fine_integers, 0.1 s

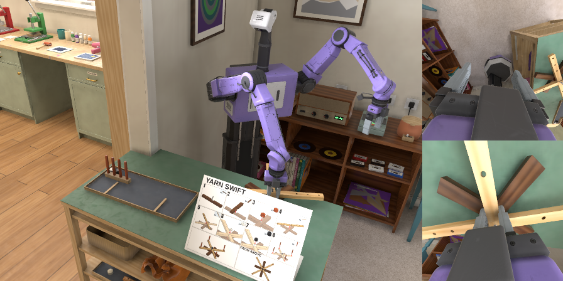R 528 -131 65, 0 0 -100, -39 -92 0, 27. L 465 390 302, 0 0 -100, 34 -94 0, 94. Base. Camera 1639 -831 1075, -82 29 -50, 32 95 3
52768,-13054,6527,-30765,6233,24,2727,46489,38977,30200,30902,5473,45,9400,0,0,0

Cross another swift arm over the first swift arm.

52779,-13043,6114,-30754,6236,19,1627,46480,38962,30215,30903,5473,50,9400,-12,4,-2
